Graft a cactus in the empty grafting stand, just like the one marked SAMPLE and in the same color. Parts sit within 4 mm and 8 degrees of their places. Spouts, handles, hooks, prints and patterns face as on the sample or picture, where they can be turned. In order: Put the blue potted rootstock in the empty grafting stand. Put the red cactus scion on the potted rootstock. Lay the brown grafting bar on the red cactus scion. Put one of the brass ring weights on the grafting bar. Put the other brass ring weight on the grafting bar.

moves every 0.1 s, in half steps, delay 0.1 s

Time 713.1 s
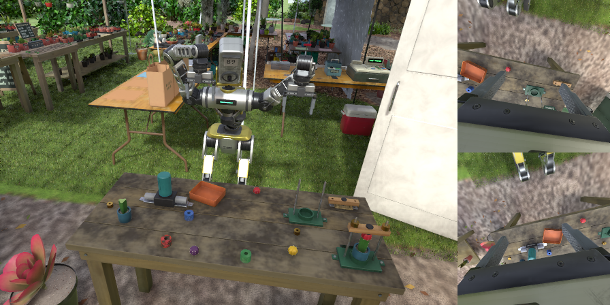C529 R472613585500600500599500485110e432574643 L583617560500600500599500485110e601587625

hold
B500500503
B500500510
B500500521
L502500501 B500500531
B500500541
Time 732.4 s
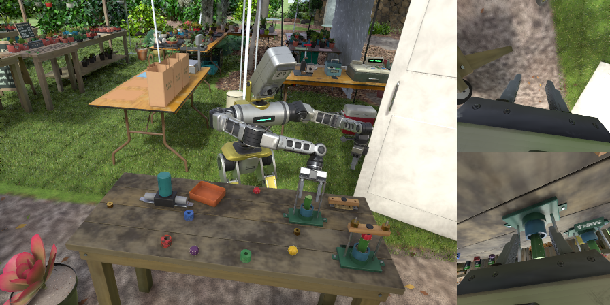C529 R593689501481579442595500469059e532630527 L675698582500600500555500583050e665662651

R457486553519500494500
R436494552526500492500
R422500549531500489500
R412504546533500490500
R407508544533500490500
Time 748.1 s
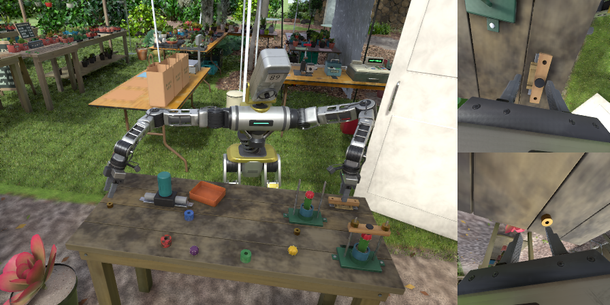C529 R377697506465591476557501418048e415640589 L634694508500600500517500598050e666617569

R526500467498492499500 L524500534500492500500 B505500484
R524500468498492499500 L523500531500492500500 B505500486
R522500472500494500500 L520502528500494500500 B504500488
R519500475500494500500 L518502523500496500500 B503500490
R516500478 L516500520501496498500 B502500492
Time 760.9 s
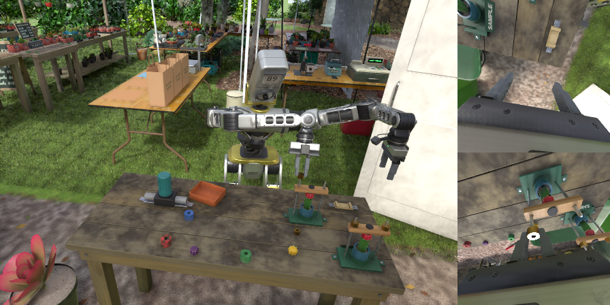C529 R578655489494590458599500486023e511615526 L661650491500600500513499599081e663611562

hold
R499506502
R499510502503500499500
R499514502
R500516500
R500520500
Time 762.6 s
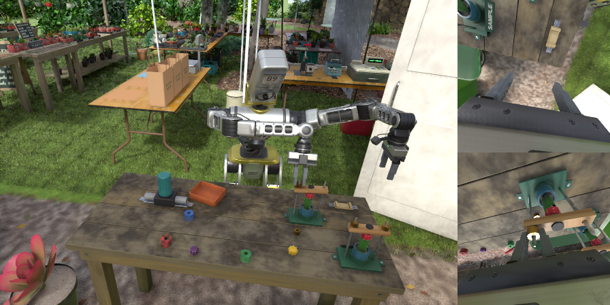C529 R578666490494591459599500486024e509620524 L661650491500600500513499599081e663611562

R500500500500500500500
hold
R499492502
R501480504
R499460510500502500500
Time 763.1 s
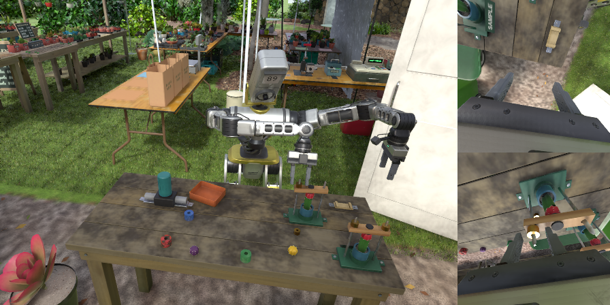C529 R578664490495591459599500487047e509619524 L661650491500600501513499599081e663611562

R497442516502504501500
R489438520507512498500
R475452525516522497500e492464510
R466474518520530496500e485472507
R465498505519532494500
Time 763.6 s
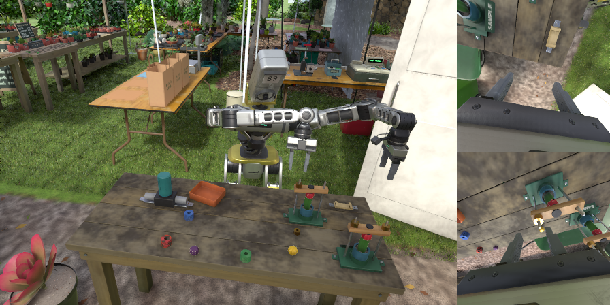C529 R573651495491595469596500472047e508611527 L661650492500600500513500599081e663611562

R470518494520530492500
R476526483520530492500 L500500500
R484530478520532492500
R491530476518532489500
R496530475517530489500
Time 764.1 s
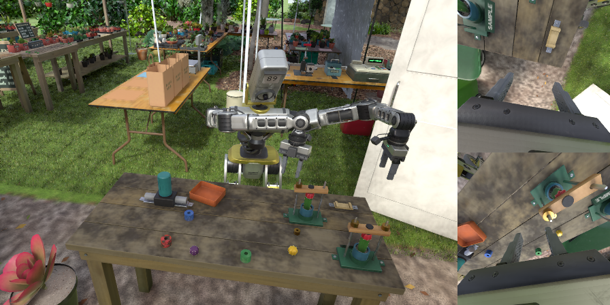C529 R567658491493599489583500444047e505617524 L661650492500600500513499599081e663611562

R496530475517530489500
R498530474515532486500
R501530473513532486500
R501530473513530486500
R501528473512530483500
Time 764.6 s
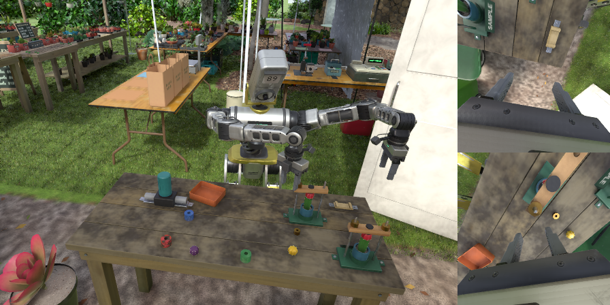C529 R567666484505600505563500422047e506624522 L661650492500600500513500599081e663611562

R501528471510532482500
R503530472510532482500
R505530472510530482500
R505530472508530482500
R507532473506530481500
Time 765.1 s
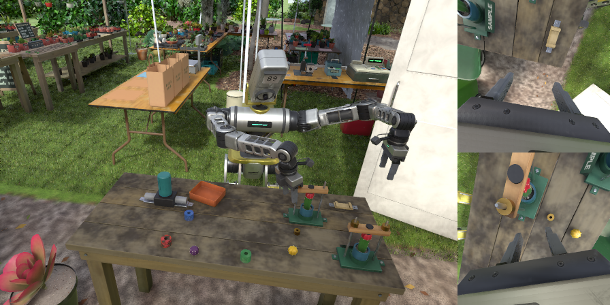C529 R568674476524596510537500407047e503632520 L661650492500600500513499599081e663611562

R508534475505532479500
R510534476505532479500
R512534479505530480500
R513536481503530480500
R512538483501532479500
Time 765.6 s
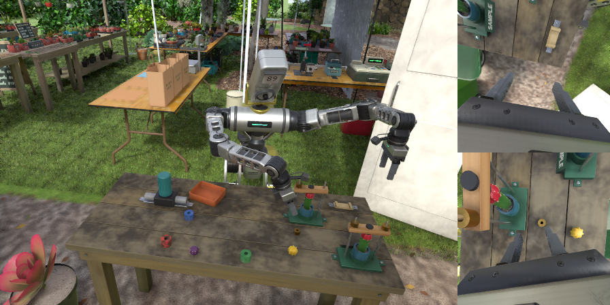C529 R571684470545589504508500400047e495641519 L661650492500600500513499599081e663611562

R512540483500530481500
R515544486499526483500
R514542490498518487500
R511536493498510493500
R508524496499504496500
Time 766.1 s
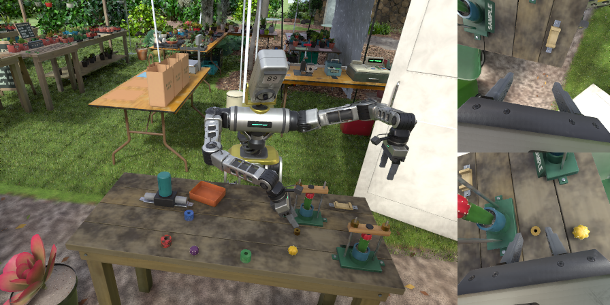C529 R574695466556582493487500401047e490650519 L661650492500600500513499599081e663611562

R505512498
hold
hold
hold
R502510501499500502500
R506520500
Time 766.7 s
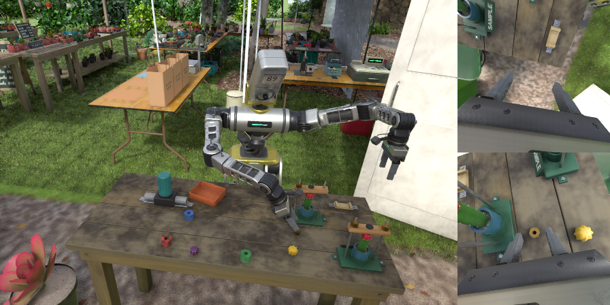C529 R575697466557582492487500401047e491651519 L661650492500600500513499599081e663611562

R510530501
R511534499
R509530499
R506522500
R504512501
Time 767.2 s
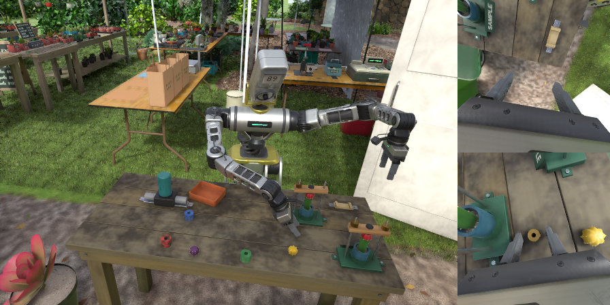C529 R577705466557582492487500401047e494655520 L661650492500600500513499599081e663611562

hold
hold
hold
R500500500500502500460
R500500500500502500460
R500500500500500500471
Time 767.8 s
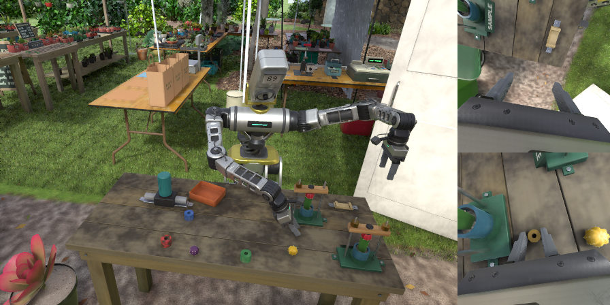C529 R577706466557582492486500401023e494655520 L661650492500600500513499599081e663611562

hold
R500492500
R500480500
R500458500
R502438501500502500500
R504418501500506500500
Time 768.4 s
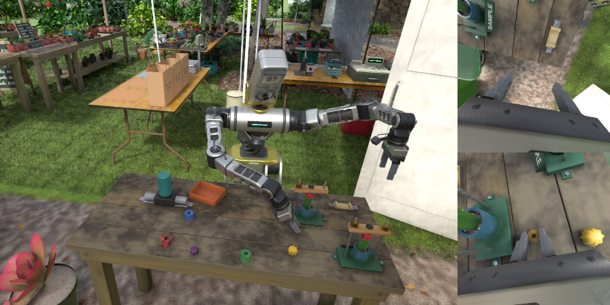C529 R577699466557582492486500401023e493651519 L661650492500600501513499599081e663611562

R505404504500510500500
R510396508500512500500
R517398512500512500500
R523406519500512500500
R526416522500512500500
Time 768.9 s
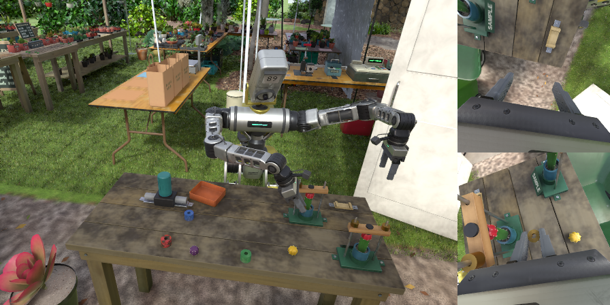C529 R580673468555582486476500403023e493636519 L661650492500600501513499599081e663611562

R533428526500510500500
R540440533500510500500
R547450537500510500500
R553460543500510500500
R556474547500510500500
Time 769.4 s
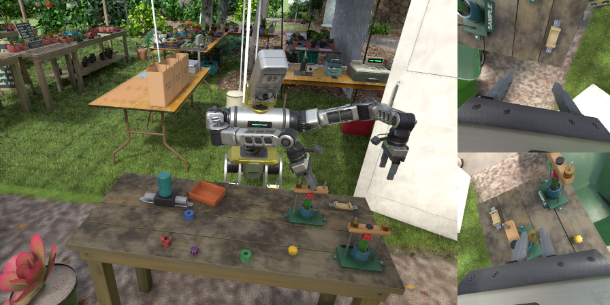C529 R591655477553582481466500406023e501625521 L661650492500600501513499599081e663611562

R558486547500508500500
R547500537
R528514522
R511518510
R503510503501502498500
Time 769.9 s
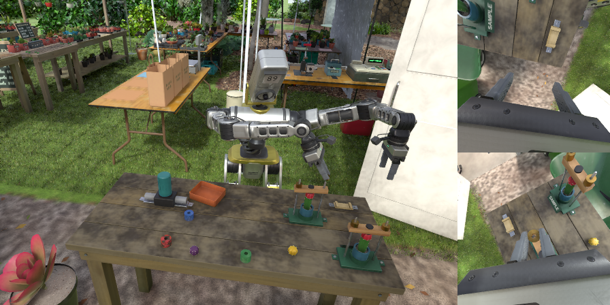C529 R603654486552582478462500408023e508623523 L661650492500600501513499599081e663611562

hold
R500498500500500500500
hold
R500502500
R499508502499500502500
R499512502
